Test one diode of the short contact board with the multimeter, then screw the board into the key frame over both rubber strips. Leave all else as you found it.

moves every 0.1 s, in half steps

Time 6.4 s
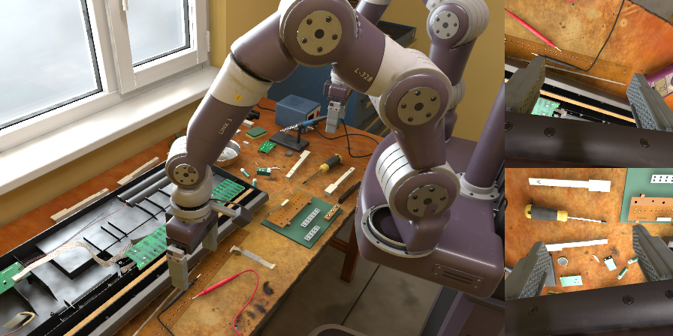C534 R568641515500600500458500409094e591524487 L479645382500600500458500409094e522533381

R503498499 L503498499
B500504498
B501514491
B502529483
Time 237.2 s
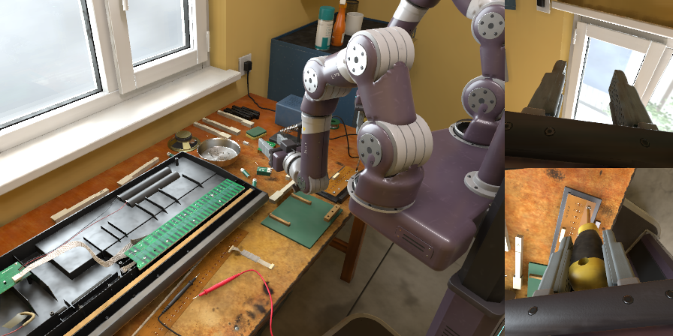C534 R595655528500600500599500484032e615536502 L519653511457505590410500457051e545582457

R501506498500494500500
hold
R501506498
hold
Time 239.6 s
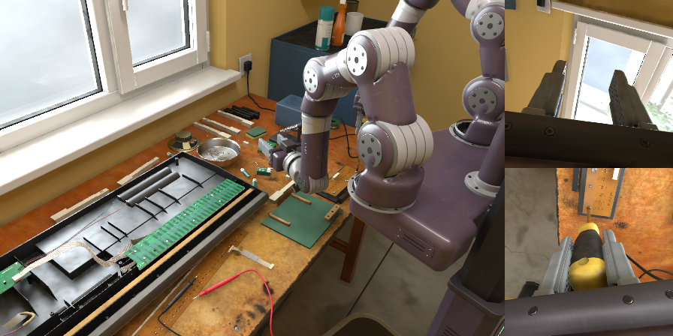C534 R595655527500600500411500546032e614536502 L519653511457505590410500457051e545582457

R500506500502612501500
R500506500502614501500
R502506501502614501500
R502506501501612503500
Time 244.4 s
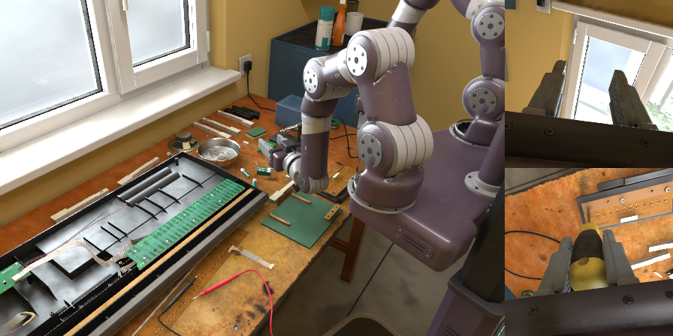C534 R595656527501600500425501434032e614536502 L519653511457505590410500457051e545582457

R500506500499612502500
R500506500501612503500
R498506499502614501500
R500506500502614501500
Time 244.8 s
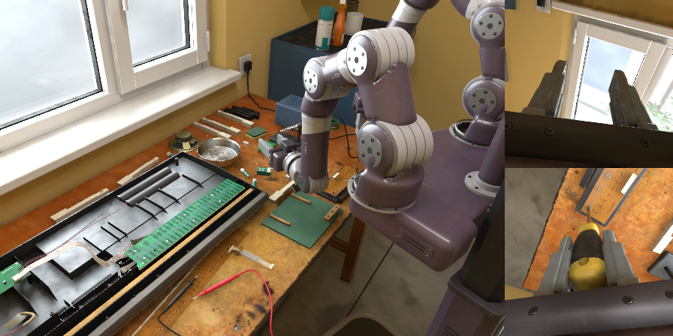C534 R595656527501600500400501508032e614536502 L519653511457505590410500457051e545582457

R500506500501612503500
R500506500501612503500
R500506500502612501500
R500506500502612501500
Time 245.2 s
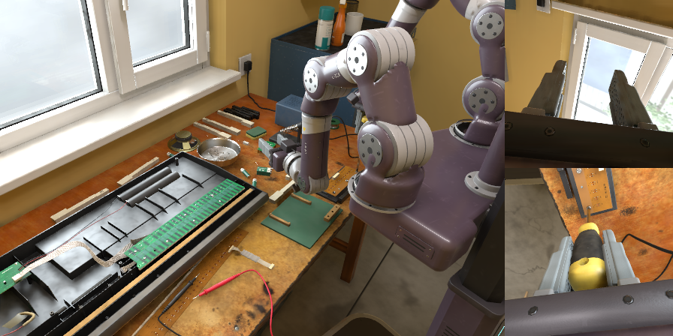C534 R595656528501600500436501577032e614536502 L519653511457505590410500457051e545582457

R502506501502614501500
R502506501501614503500
R503504499502604501500
R501496498502556501500
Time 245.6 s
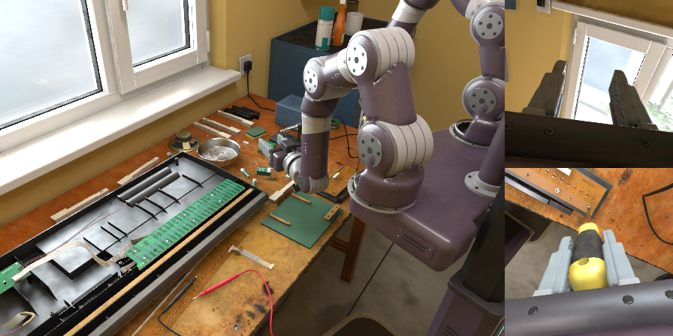C534 R595656528500600500508500600032e614536502 L519653511457505590410500457051e545582457

R501488498502500501500
R501488498500444500500
R501492498500406500500
R499496497500390500500
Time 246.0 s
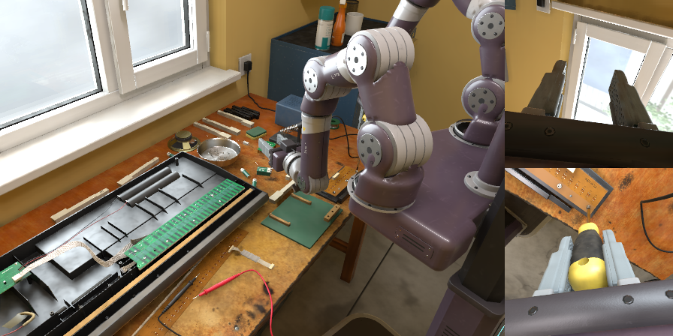C534 R595654528500600500478500598032e615535501 L519653511457505590410500457051e545582457

R499498497500386500500
R501498498500386500500
R502498496500386500500
R502498496500384500500
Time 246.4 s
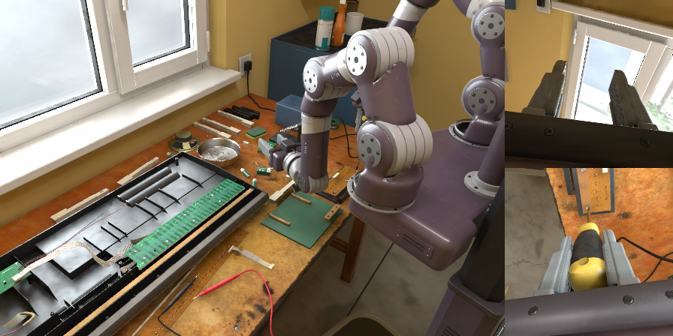C534 R595654528500600500414500550032e615535501 L519653511457505590410500457051e545582457

R502498496500384500500
R501498498500384500500
R501498498500386500500
R501500498500386500500
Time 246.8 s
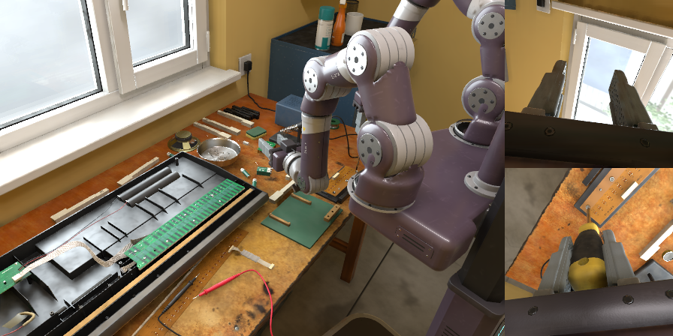C534 R595654528500600500405500470032e615535501 L519653511457505590410500457051e545582457

R502498496500384500500
R503498497500384500500
R503498499500386500500
R503498499500386500500
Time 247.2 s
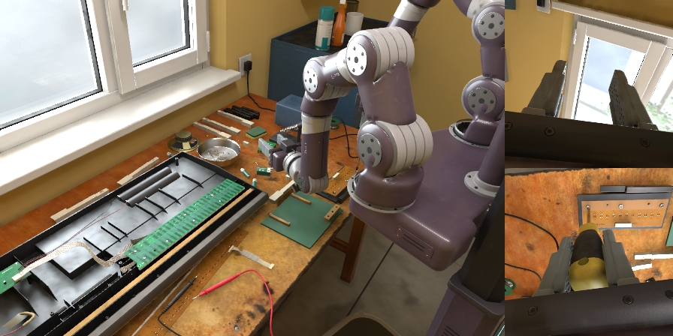C534 R595654527500600500458500409032e615535501 L519653511457505590410500457051e545582457

R503498499500384500500
R503498499502384501500
R501498498502386501500
R501498498502386501500
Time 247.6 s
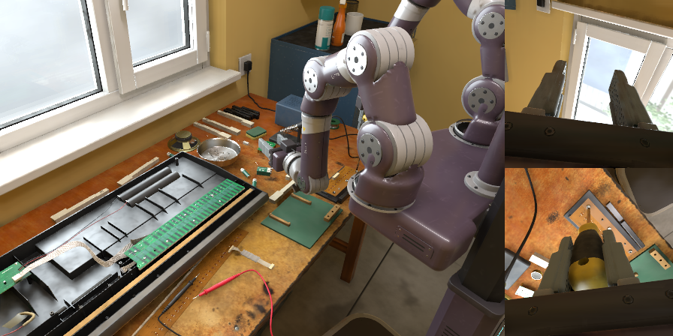C534 R595654527500600500539500408032e615535501 L519653511457505590410500457051e545582457

R501498498500386500500
R502498501500386500500
R500500500500390500500
R501504498502420501500
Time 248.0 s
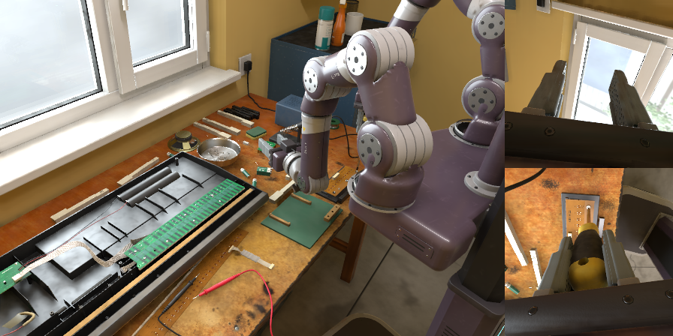C534 R595654528500600500594500465032e615535502 L519653511457505590410500457051e545582457

R501508498502454501500
R501510498500480500500
R501508498
hold
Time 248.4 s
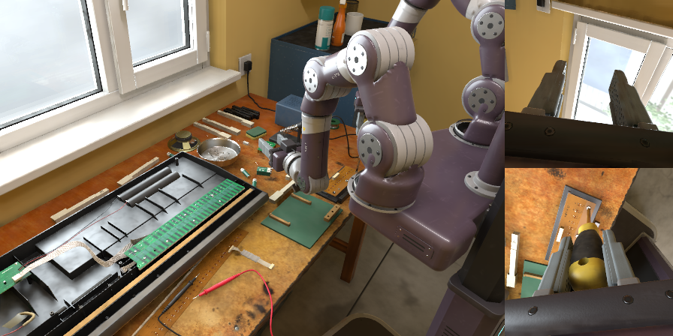C534 R595656528500600500599500486032e614536502 L519653511457505590410500457051e545582457

hold
R501506498500544500500
R501506498500588500500
R502506496500610500500
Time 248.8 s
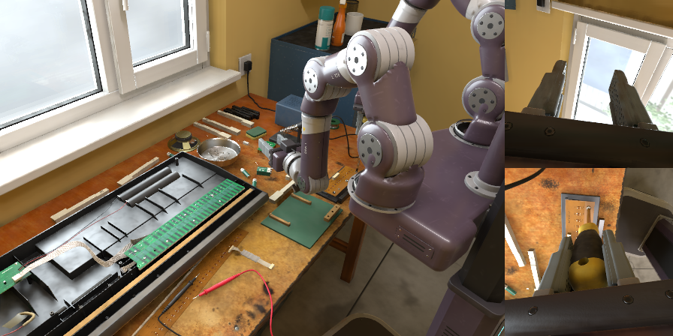C534 R595656528500600500586500450032e614536502 L519653511457505590410500457051e545582457

R502506496500612500500
R502506496500612500500
R501506498500612500500
R501506498500612500500
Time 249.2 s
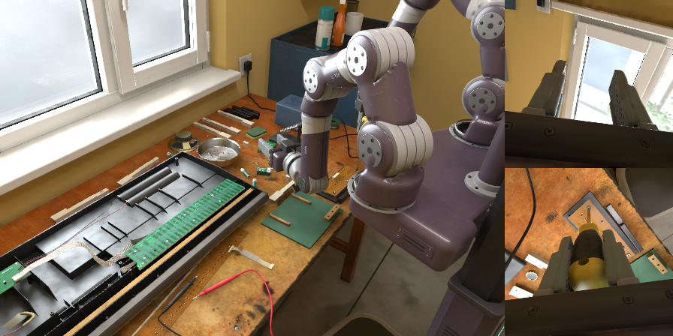C534 R595656528500600500524500403032e614536502 L519653511457505590410500457051e545582457

R501506498500612500500
R501506498502614501500
R499506497502614501500
R501506498499612502500
